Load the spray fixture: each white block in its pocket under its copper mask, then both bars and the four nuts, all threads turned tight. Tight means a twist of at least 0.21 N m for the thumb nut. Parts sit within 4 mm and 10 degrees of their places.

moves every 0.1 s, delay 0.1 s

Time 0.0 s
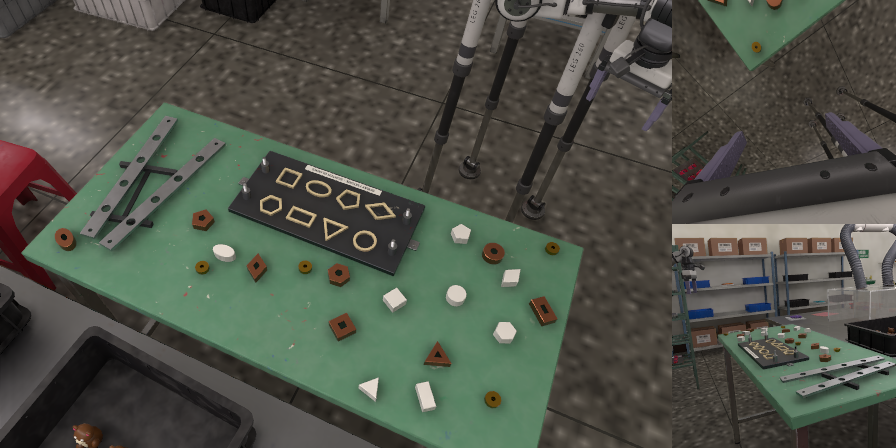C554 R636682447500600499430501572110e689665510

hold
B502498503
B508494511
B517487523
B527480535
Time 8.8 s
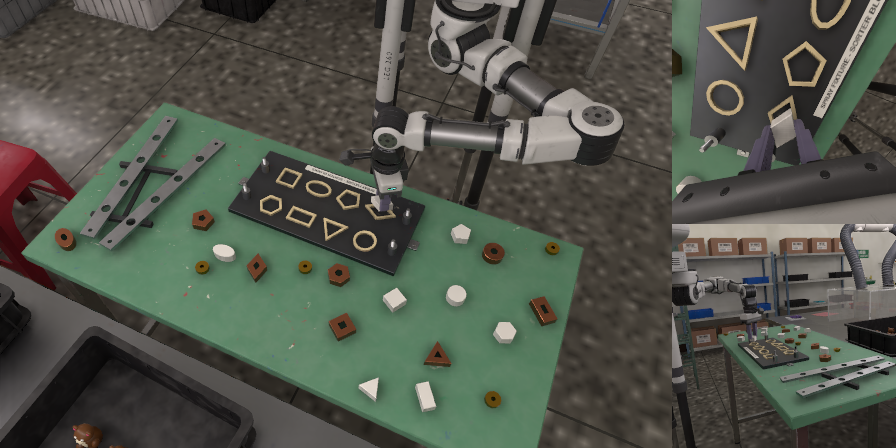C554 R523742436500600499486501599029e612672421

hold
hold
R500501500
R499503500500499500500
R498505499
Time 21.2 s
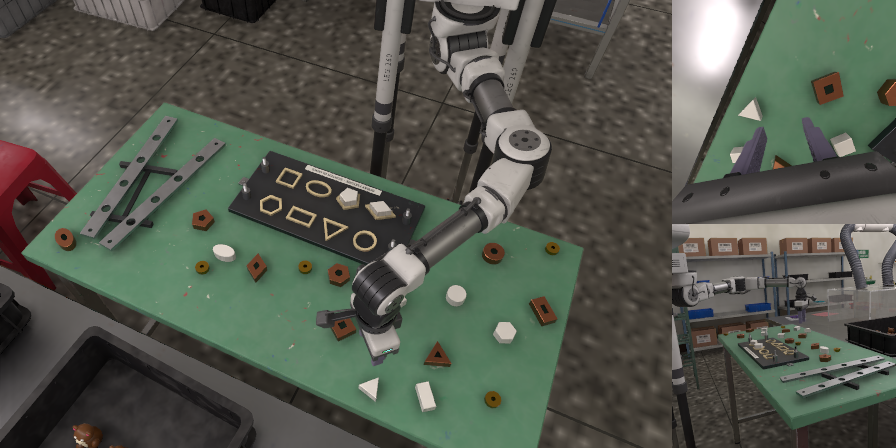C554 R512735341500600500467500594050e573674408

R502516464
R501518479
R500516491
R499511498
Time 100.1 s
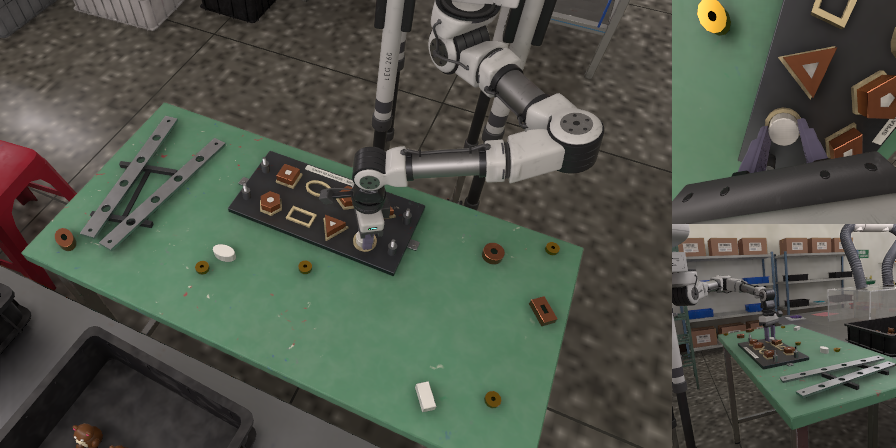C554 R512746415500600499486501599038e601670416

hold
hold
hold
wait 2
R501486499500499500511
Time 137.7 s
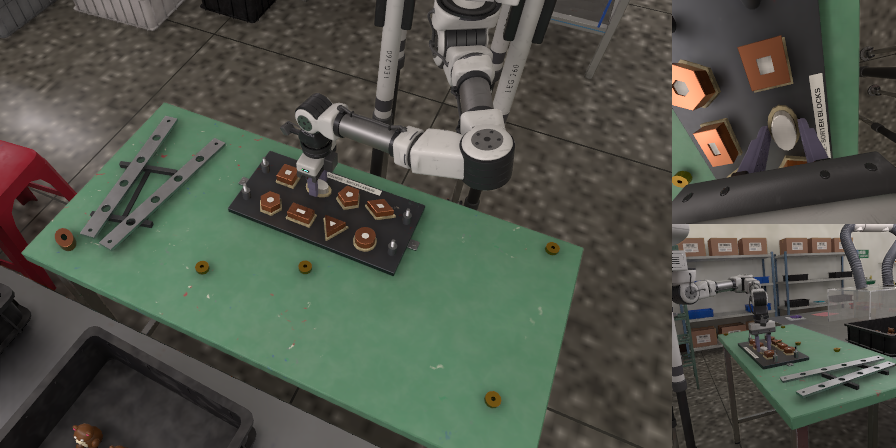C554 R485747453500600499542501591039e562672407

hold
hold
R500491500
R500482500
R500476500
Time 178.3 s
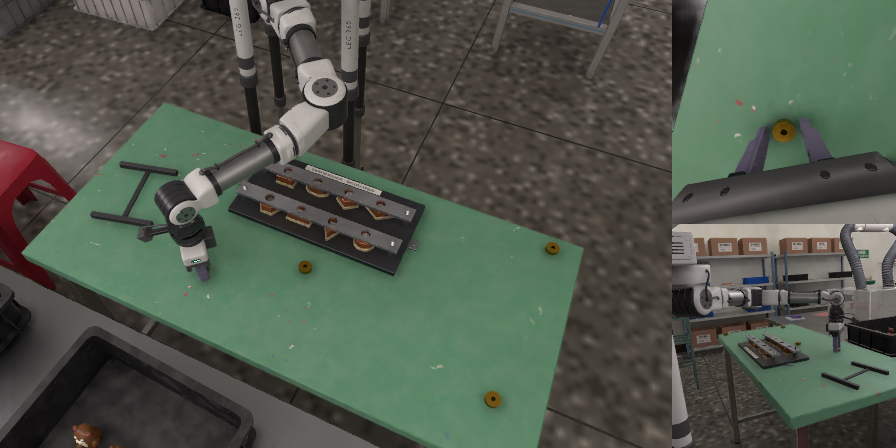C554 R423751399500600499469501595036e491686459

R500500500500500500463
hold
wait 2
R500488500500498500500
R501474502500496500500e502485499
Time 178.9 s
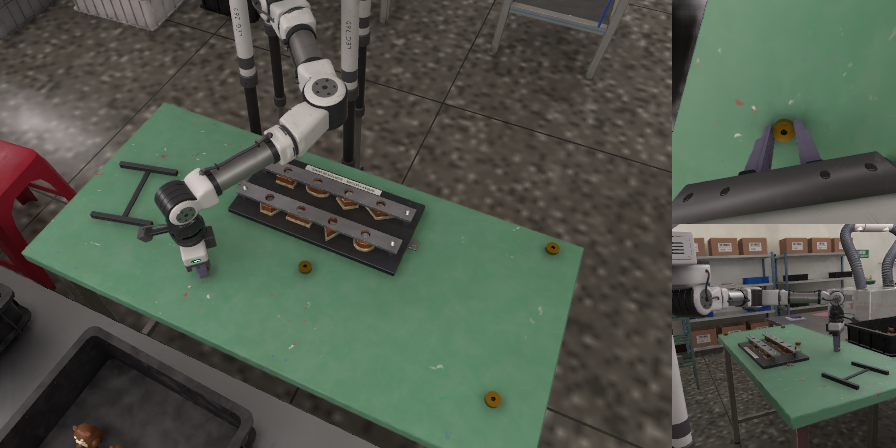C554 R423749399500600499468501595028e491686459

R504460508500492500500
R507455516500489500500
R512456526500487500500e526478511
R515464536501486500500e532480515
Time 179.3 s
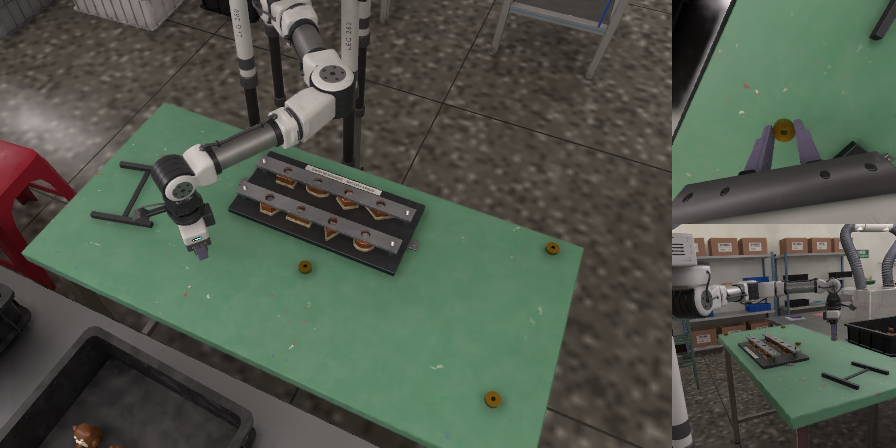C554 R425735403500600498458502591028e495680460

R519476545501486500500e537486519
R520486550501486500500e539493522
R521495552501486500500e537497523
R521499552501486500500e536498525
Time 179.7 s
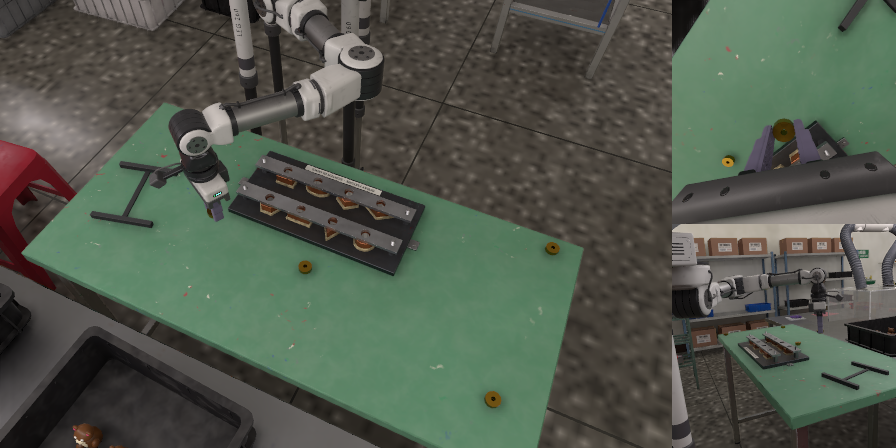C554 R434726424500600498439501579028e513673470

R521504551501487500500e533502525
R520507548501488500500e530503525
R516511539501490500500
R511516530501492500500
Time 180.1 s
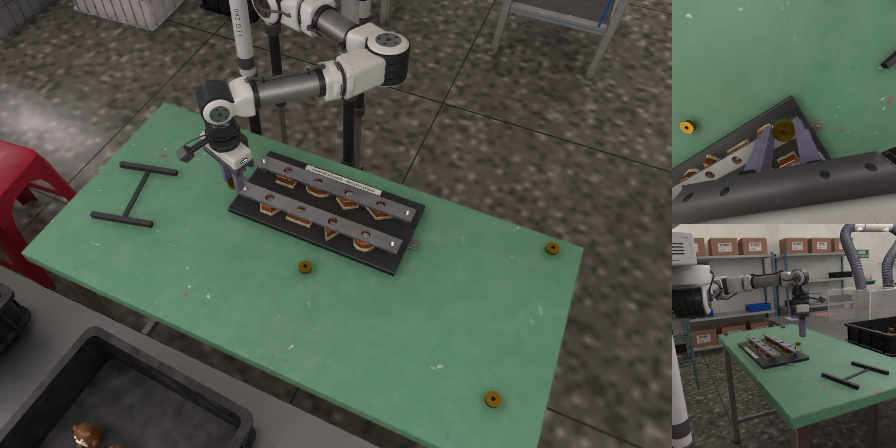C554 R442728443500600498426501568028e525674480

R506517517
R502516507
R500510502
hold
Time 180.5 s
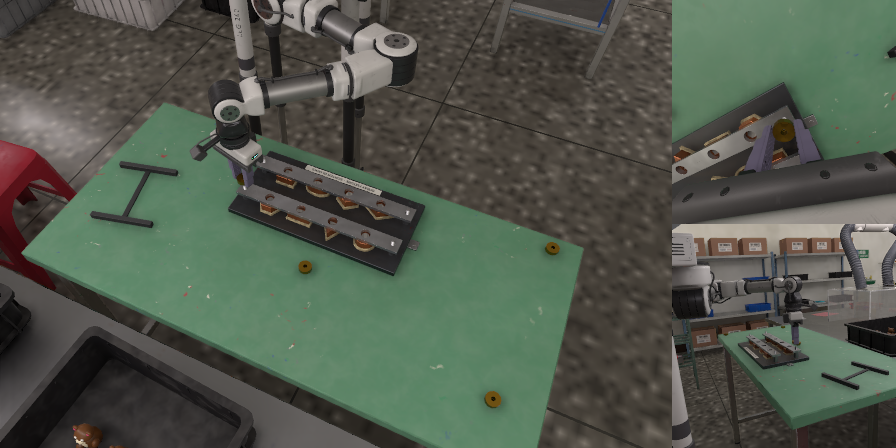C554 R443734447500600499424501565028e527677482

R500500500
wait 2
R500501499
R500503500
R500505500
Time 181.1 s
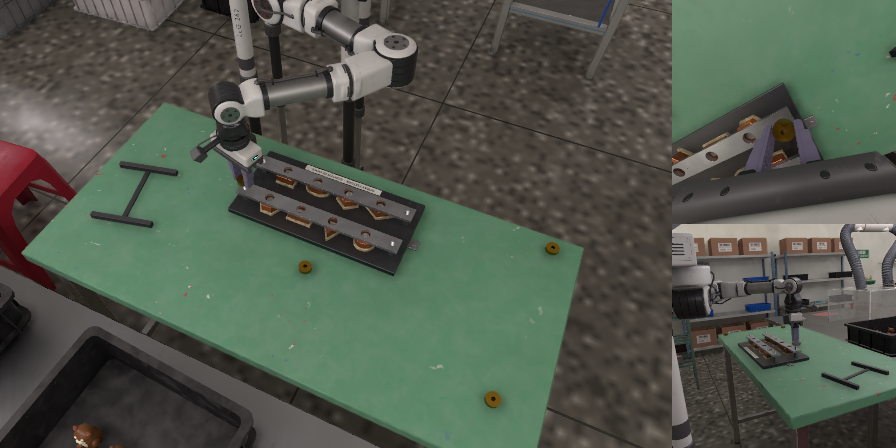C554 R443735447500600499424501565028e527678482

R500505500499500500500
R500505500
R500505500
R500505500
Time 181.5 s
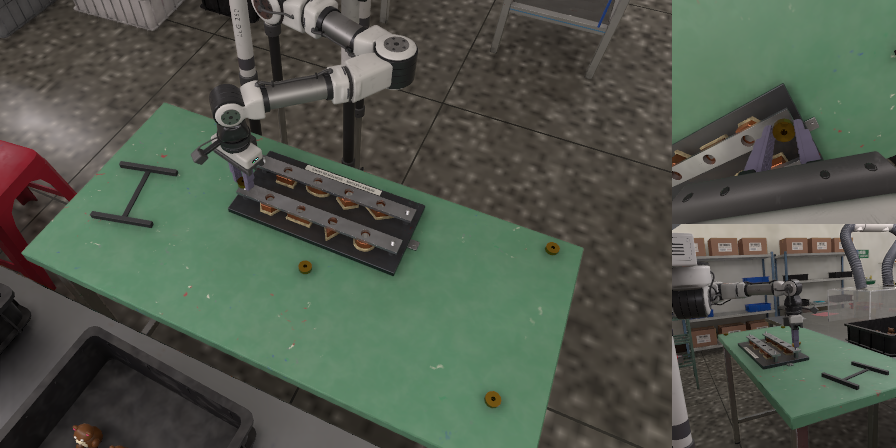C554 R443737447500600498424501565028e528679482

R500504500
R500503500
hold
hold
R500502500500521500500e502499501
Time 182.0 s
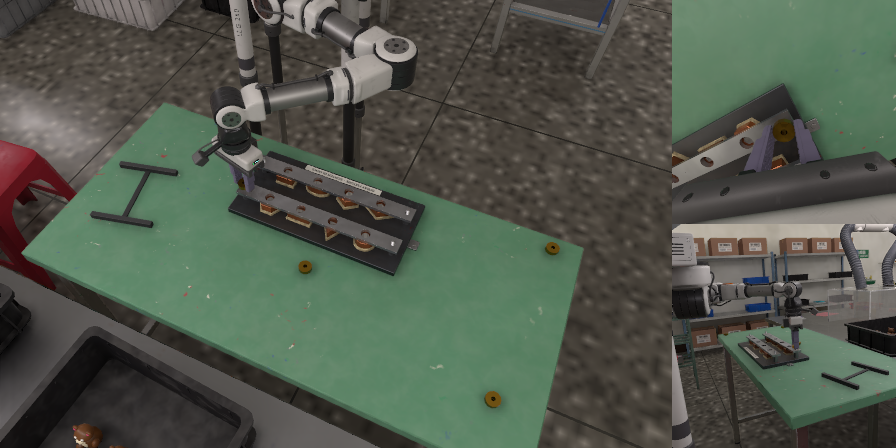C554 R444738447500600498424501565028e528679482

R500502500500543500500
R500502500500555501500e501500501
R500502500500556501500
R500502500500556501500e501500501
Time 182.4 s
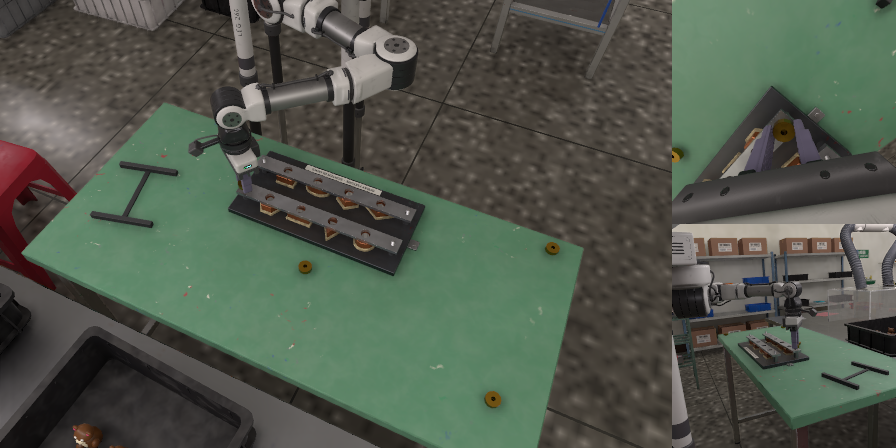C554 R444738447499600499470501595028e528679482

R500502500500556500500
R500502500500555501500
R500502500500556501500e502501501
R500502500500556501500
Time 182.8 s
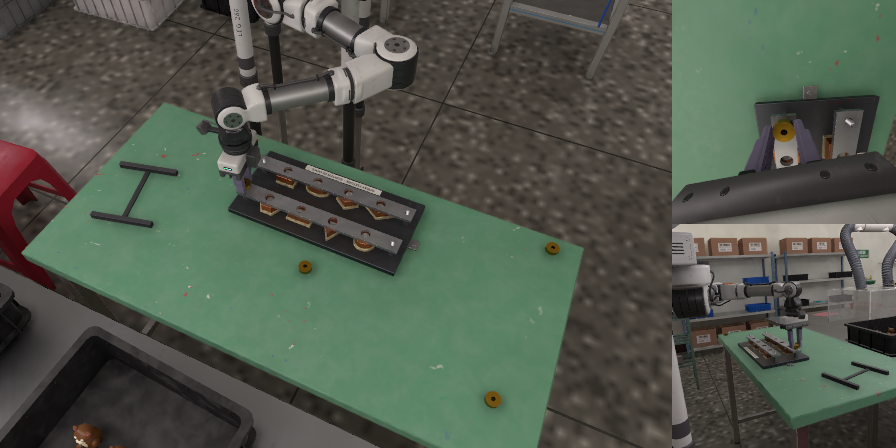C554 R444738447498600500545501589028e528680482

R500502500499556501500
R500502500499556501500e500501500
R500502500499556501500
R500502500500556501500
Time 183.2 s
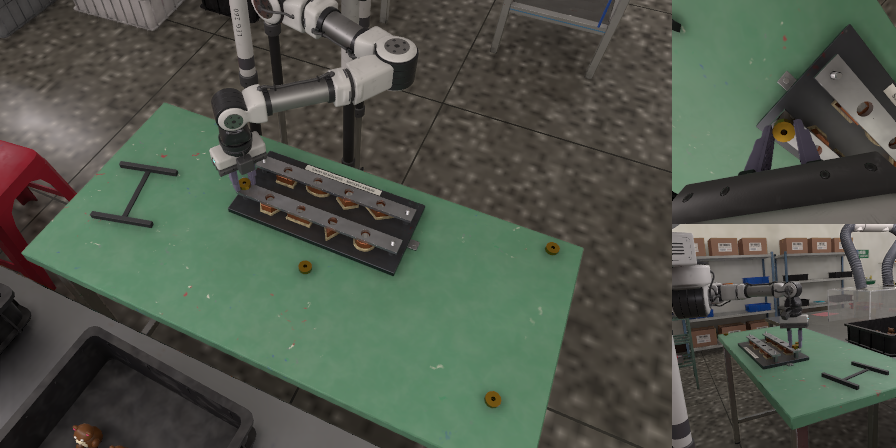C554 R444738447499600501591501541028e528680482

R500502500500556501500e501501500
R500502500500556501500
R500502500500556501500
R500502500500556501500e500501499
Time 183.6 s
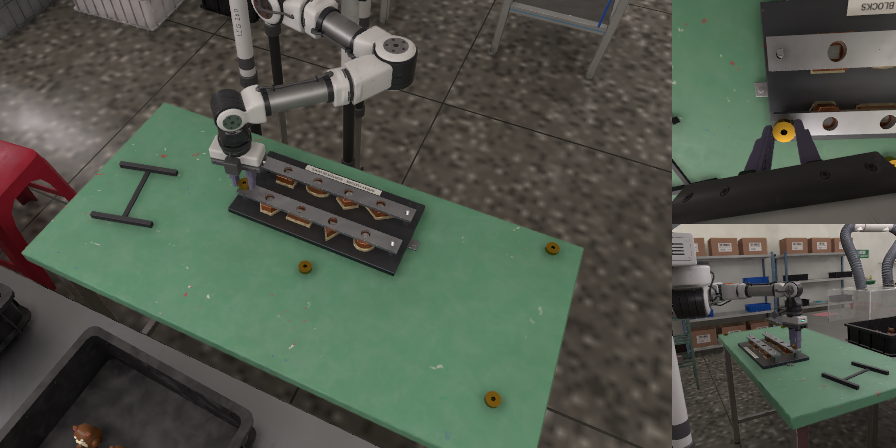C554 R444738447500600501590500457028e527680481

R500503500500552501510
R500503500500534501508
R500503500501515501500
hold
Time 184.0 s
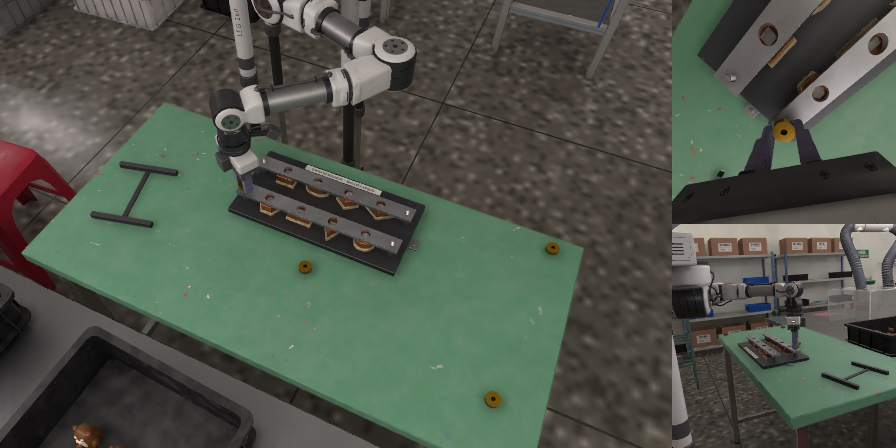C554 R444739447501600501551500414038e527680481

R499500500500497501500
R499499500500477500500e502497501
R500499500500456500500
R500500500500444499500
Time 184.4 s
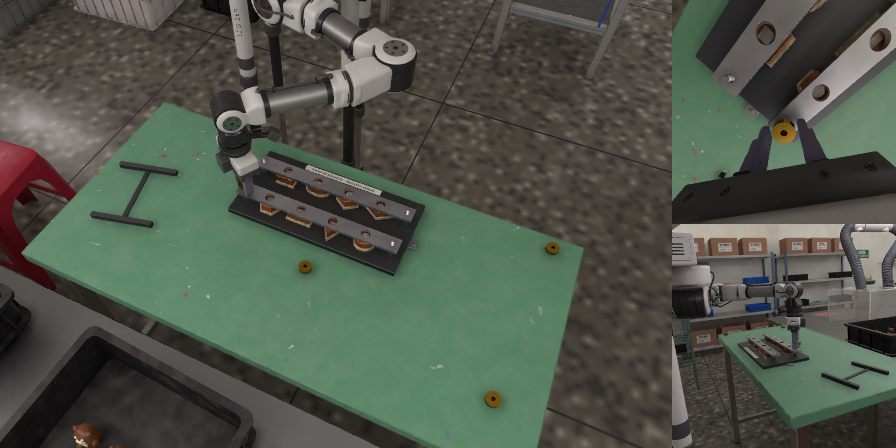C554 R443739447500600501560501420036e527680481

R500500500500441500500e501499501
R500500500500441500500
R501500500500441500500
R500500500501441499500e501499500
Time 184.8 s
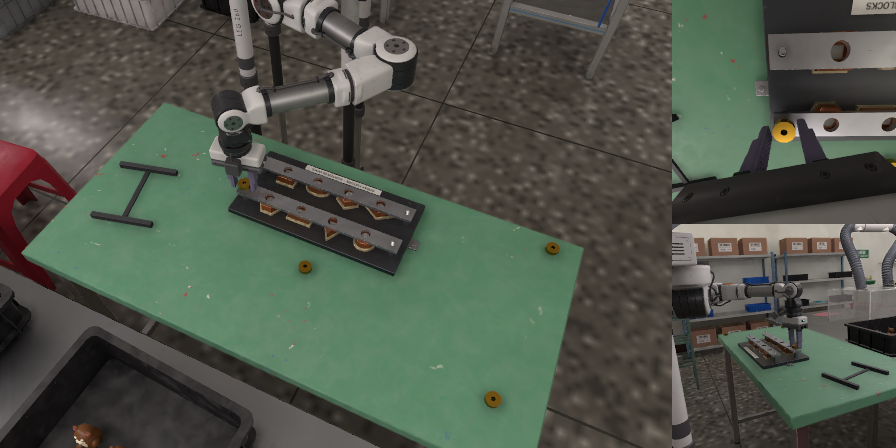C554 R444739447499600501599501487036e528680482

R500500500501441499500
R500500500500441499500
R500500501500441500500e501500501
R500500500500441500500
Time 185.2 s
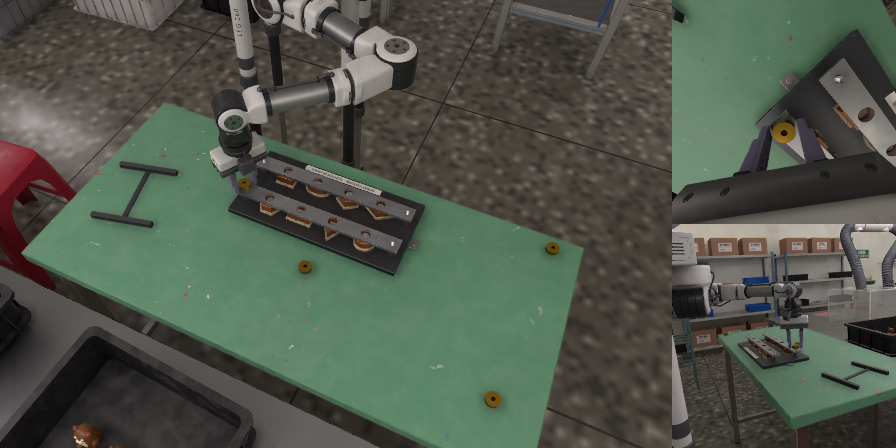C554 R443739447499600500577501564036e528680482

R500500500500441500500e500498500
R499500500500441500500
R500500500501441499500e499498498
R500500500501441500500
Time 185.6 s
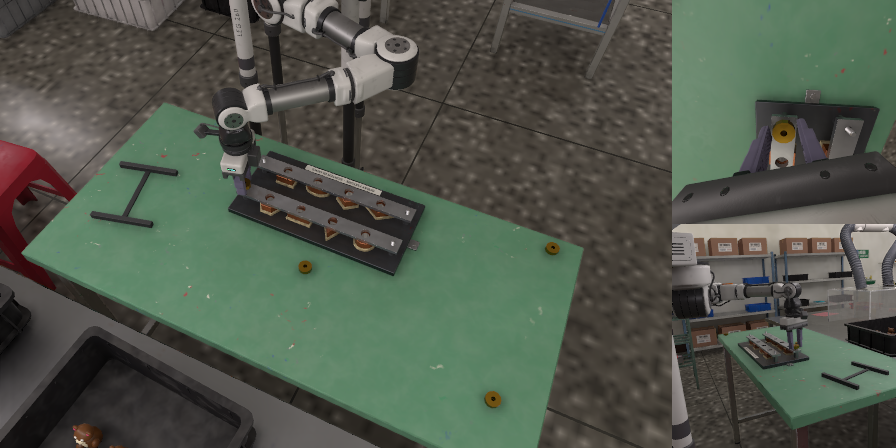C554 R443739447499600498495502600036e528680482

R500500500501441500500e499499499
R500500500500441500500
R500500500500442499500e499498498
R500500500501442499500
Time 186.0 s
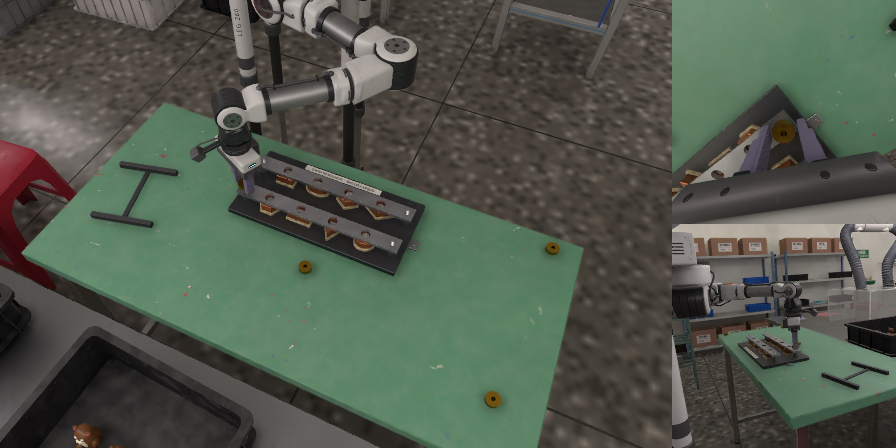C554 R443739447500600498423501564036e528680482

R500500500501441499500e498499497
R500500500500441500500
R500500500500441500500e500498499
R500500500500441500500
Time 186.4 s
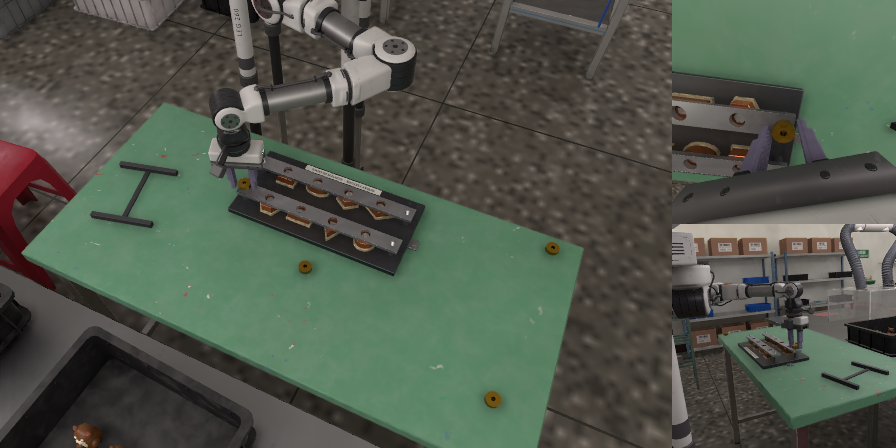C554 R443739447501600499400501498036e527680481

R500500500501441500500e499499498
R500500500501441500500
R500500500500441499500e501500500
R500500500500441499500
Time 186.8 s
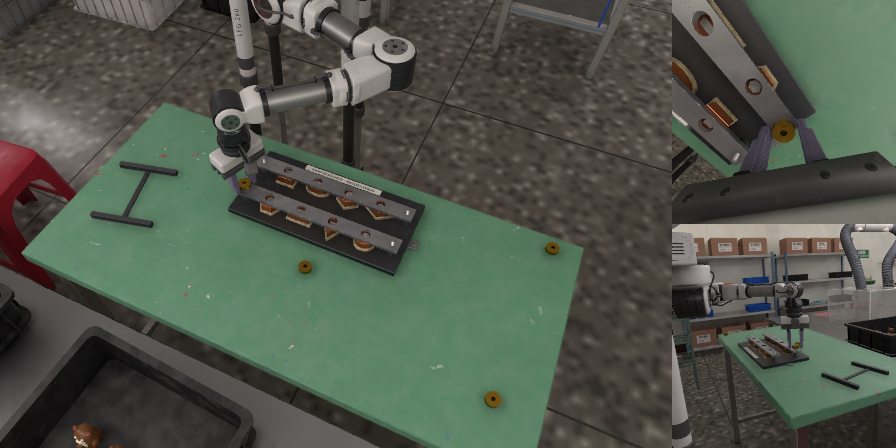C554 R444739447501600501442501419036e527680481

R500500500500445499500e501499500
R500500500500464500500
hold
hold
